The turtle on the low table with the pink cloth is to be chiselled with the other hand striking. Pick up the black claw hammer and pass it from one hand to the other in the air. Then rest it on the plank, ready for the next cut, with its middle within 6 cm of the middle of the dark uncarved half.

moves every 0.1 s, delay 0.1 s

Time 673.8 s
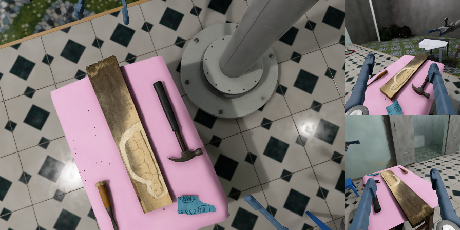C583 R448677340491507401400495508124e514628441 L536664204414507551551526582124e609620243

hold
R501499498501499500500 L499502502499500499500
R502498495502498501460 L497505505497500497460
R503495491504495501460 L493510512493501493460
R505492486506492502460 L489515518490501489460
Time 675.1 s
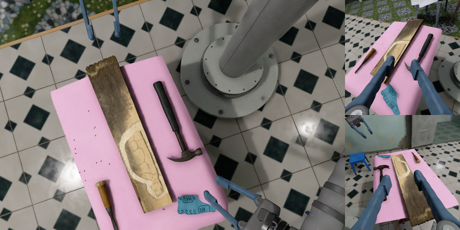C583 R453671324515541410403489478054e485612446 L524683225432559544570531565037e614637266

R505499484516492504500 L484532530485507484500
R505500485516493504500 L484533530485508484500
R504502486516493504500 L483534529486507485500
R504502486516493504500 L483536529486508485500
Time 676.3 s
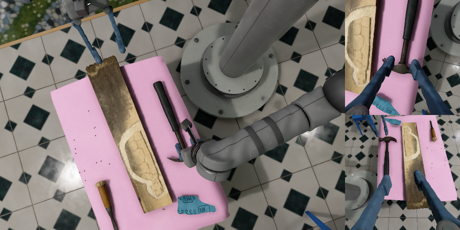C583 R456673313524575438411492456054e458599431 L510718251478597512592516537037e597641281

hold
hold
L500501500
L499507500
L498515500500500499500
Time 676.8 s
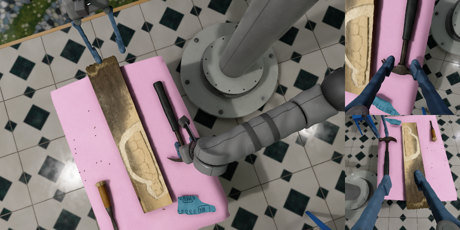C583 R456673313524575438411492456054e458599431 L509719252480597511592515537037e596641282

L496528501499500498500
L495537501
L495540502
L496535500
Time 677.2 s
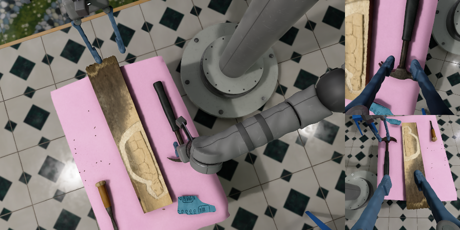C583 R456673313524575438411492456054e458599431 L508730252482598510592513537037e590639281

L497527501500500500500
L498519501
L499511501
hold
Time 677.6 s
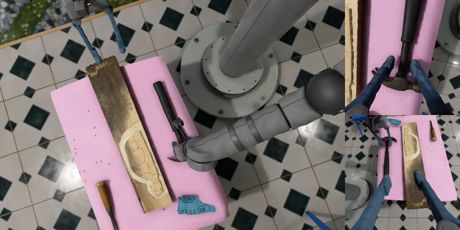C583 R456673313524575438411492456054e458599431 L507738252482598510592513537037e585637280

hold
L501500500500500500463
hold
hold
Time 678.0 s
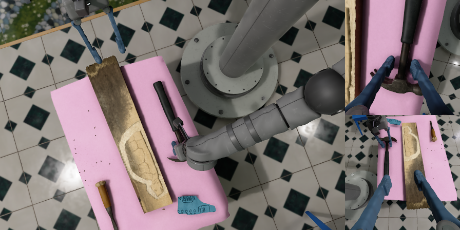C583 R456673313524575438411492456054e458599431 L507740253482598510592513537034e585637280

hold
hold
hold
hold
hold
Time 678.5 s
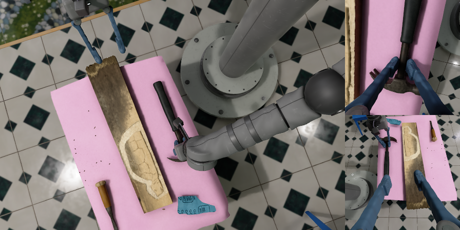C583 R456673313524575438411492456054e458599431 L507740253482598510592513537017e584637280

R503501498 L500493499
R507501495 L500485500
R513502490 L499470499
R517503486 L497459500
R523506481 L492450505503499502500
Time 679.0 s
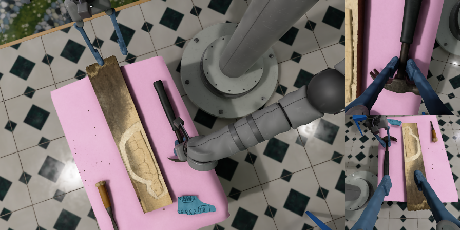C583 R458674311524575438411492456054e458600430 L507735253482598510592513537017e587638281

R527506478 L486449512506499503500
R530506476 L477454521511498506500
R530506476 L468461528515498508500
R527506478 L464466532517497509500e484495503
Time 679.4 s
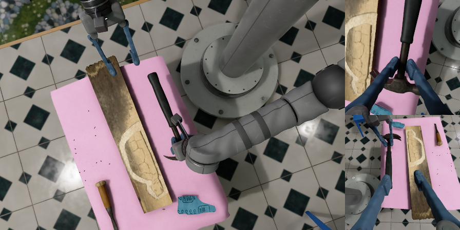C583 R467676304524575438411492455054e460607425 L503719256478596516591514539017e590640284

R523505481 L464469531516497509500
R517503486 L472476525513497507500
R512502491 L479483518510498505500
R507501496 L489490510506499503500
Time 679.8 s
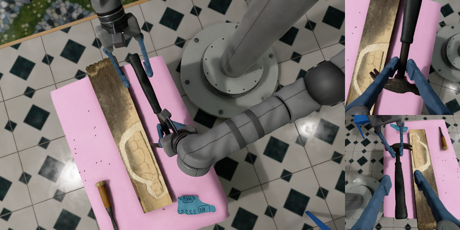C583 R475678297524575438411492456054e462614419 L491709267467588534588515545017e585639285

hold
hold
R500500500
hold
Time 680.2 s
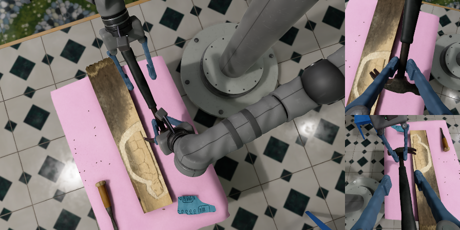C583 R477678295524575438411492456054e463615418 L488706270465585538587515547017e583638286

R500501500
R500506498
R500514497
R501525494
R501534493500499500500
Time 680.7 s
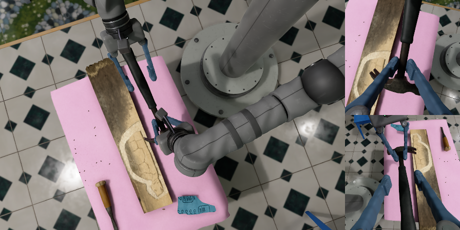C583 R477681295524575438411492455054e464616417 L488706270465586538587515547017e583638286

R502535493
R502531494
R502524495
R502518496
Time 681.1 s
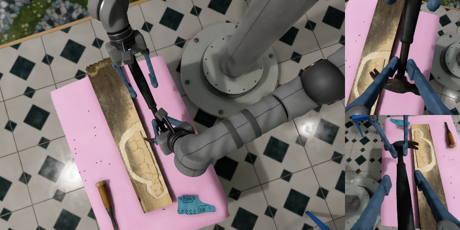C583 R478693292525575439411492455054e467621413 L488706270465586538587515547017e583638286

R500511498
hold
hold
R500500500501500500460
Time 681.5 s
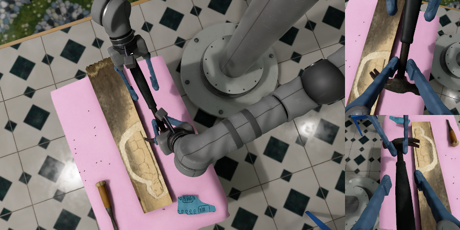C583 R478696291525575439411492455054e468624411 L488706270465586538587515547017e583638286

R500500500501500500460
R500500500500500500460
hold
R500500501500500500460
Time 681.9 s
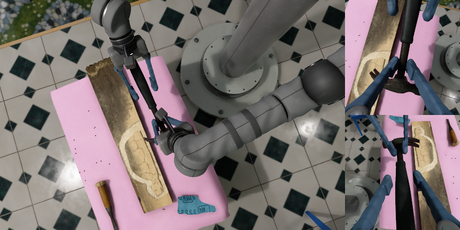C583 R478696291525575439411492455038e468624411 L488706270465586538587515547017e583638286

R500499500500500500471
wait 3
R500500500
hold
hold
L500500500499500500540
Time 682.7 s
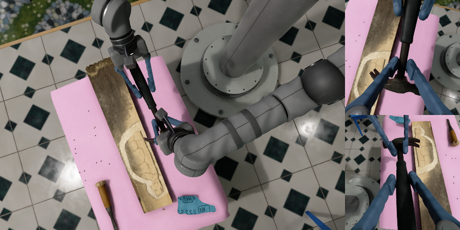C583 R478697291525575439411492454029e468624411 L488706270465585538587515547017e583638286

L500500500499500500540
L500500500500500500540
L500499500500500500540
L501500500500500500525
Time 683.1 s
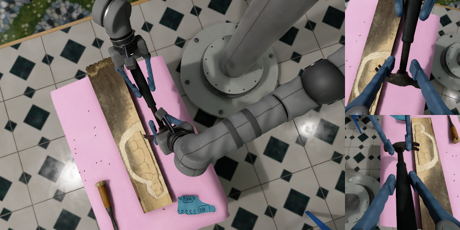C583 R478697292523577441411492454029e468624410 L488706270465586538587515547057e583638286

hold
R500497500 L502497499
L504491496
R496496500498501499500 L509481491
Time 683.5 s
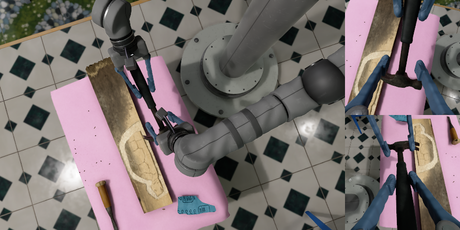C583 R478697291524577441411492454029e468624410 L489706270465586538587515547060e584638286

R489494501500502500500 L515470486
R476491501502503501500 L522463480
R462487502505504501500 L530463475
R449486503506505502500 L537467471
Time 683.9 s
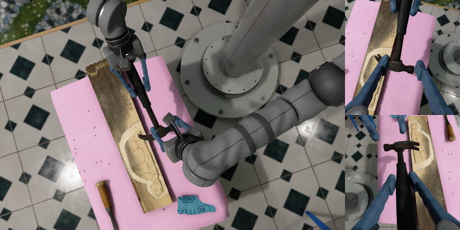C583 R471695292521580444410493457029e465621409 L496693263464586537587516547060e589640284

R442485505508507503500 L543473469
R443495505507507503500 L545478469
R450510504506506502500e494498486 L545482470
R464522503504504501500e502506487 L538485474
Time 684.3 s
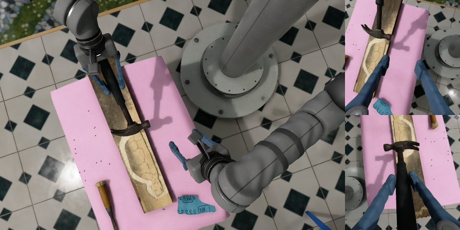C583 R453693294514587452408494462029e459616406 L509685253464586537587516547060e597641279

R481525502e506510490 L529489480
R493518500e506508495 L518493488
R499510500e504505500 L509497494
R500502500e502502502
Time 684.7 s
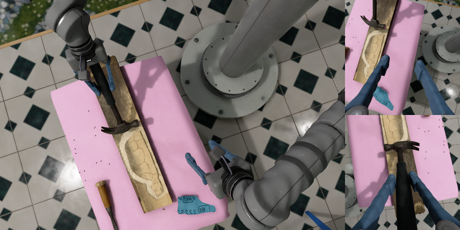C583 R446701295512589456407495464029e459619401 L519682246464586538587516547060e605641275

Re501500503
R501498500497500499500
hold
hold
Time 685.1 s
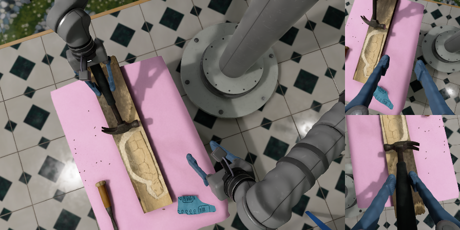C583 R446702294512589455407494464029e460619400 L519682246465586538587515547060e606640274

R500497500497500499500
hold
hold
hold
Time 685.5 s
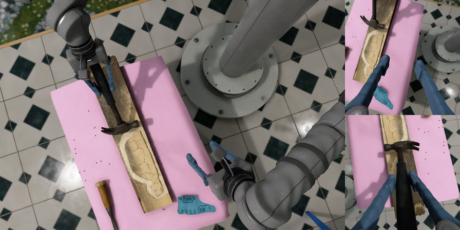C583 R446702294512588454407494465029e460619401 L519682246465586538587515547060e606640274

R501505500
R500512500
R500519502497500500500
R499521504
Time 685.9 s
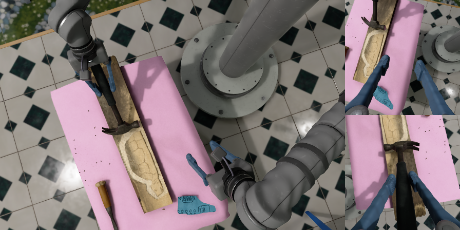C583 R446705294512588454407494464029e461620400 L519682246465586538587515547060e606640274

R498521507
R497521511499501500500
R496522513
R496522513501502501500
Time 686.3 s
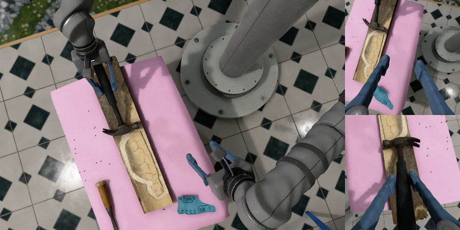C583 R445713297512586451407493465029e464623401 L519681246465586538587515547060e606640274

R496523512
R496524510502502502500
R496524509502502502500
R496524508501502502500
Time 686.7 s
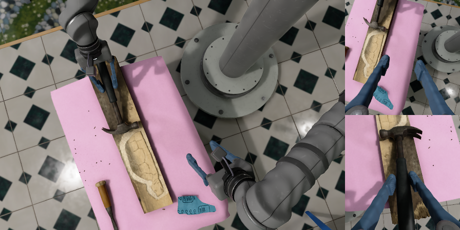C583 R444721301510587452406493466029e466625400 L519681246465586538587515547060e606640274

R497523507
R498523506500502501500
R498519505
R498515504
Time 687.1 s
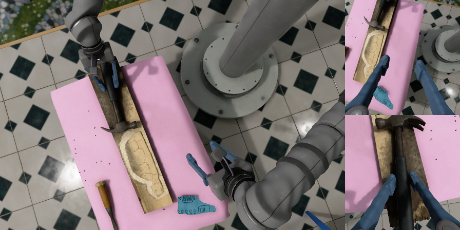C583 R443729303509587452406492468029e469627398 L519682246465586538587515547060e606640274

R498508503501501500500
hold
hold
hold
R500500500501500500513
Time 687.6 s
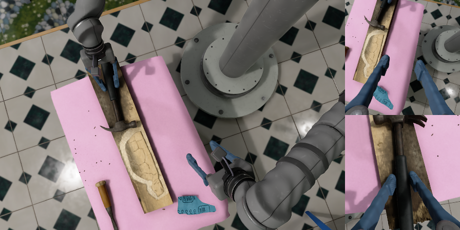C583 R442732304508587452405492469029e470629397 L519681246465586538587515547060e606640274

hold
hold
hold
hold
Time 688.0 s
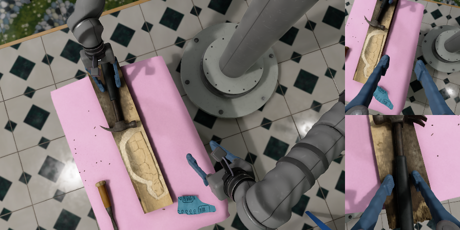C583 R442732304508588453405492469042e470629396 L519681246465586538587515547060e606640274

hold
R500496501
R500488502
R501474506
R503459510
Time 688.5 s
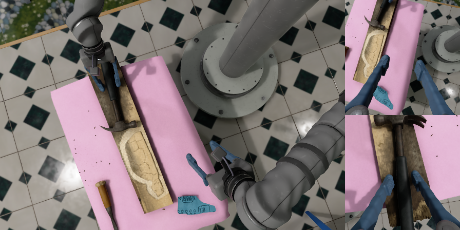C583 R442729304508588453405492469042e469628398 L519681246465586538587515547060e606640274

R509449514
R517444518e489475544
R523445519500500499540
R527447520500500499540
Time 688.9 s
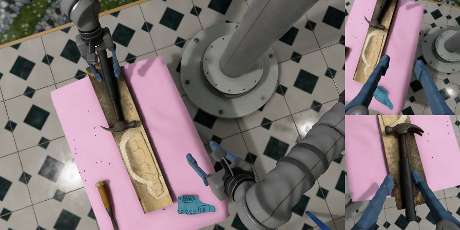C583 R447709310507588453405491469042e464618415 L519681246465586538587515547060e606640274

R524455518500500499540
R519465514500499499540
R513478509500499499540
R507489504500499499540
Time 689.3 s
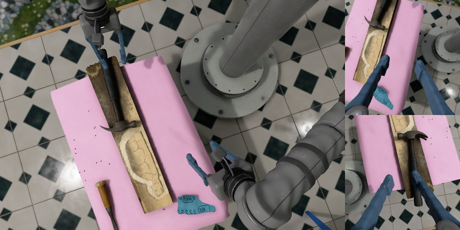C583 R454696315508588453405492469042e462611423 L519681246465586538587515547060e606640274

R503496501499500499540
R500499500500500500533
R500500500500500500500
hold
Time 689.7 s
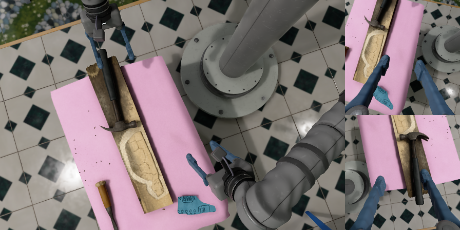C583 R455694316508588453405492469082e462610425 L519681246465586538587515547060e606640274

hold
hold
hold
hold
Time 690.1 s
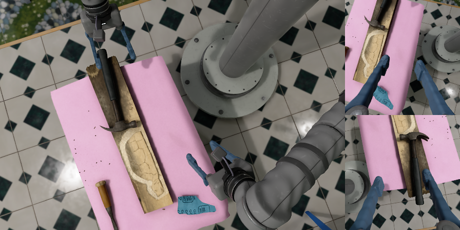C583 R455694316508588453405492469091e462610425 L519681246465586538587515547060e606640274

hold
hold
hold
hold
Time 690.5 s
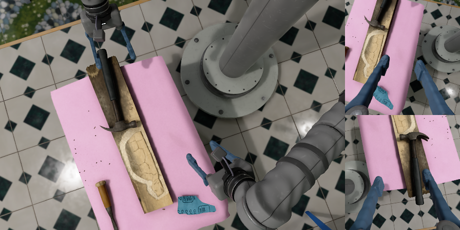C583 R455694316508588453405492469091e462610425 L519681246465586538587515547060e606640274

hold
hold
hold
hold
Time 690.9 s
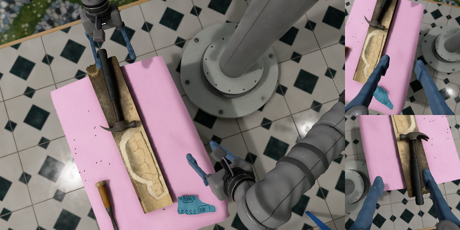C583 R455694316508588453405492469091e462610425 L519681246465586538587515547060e606640274

done
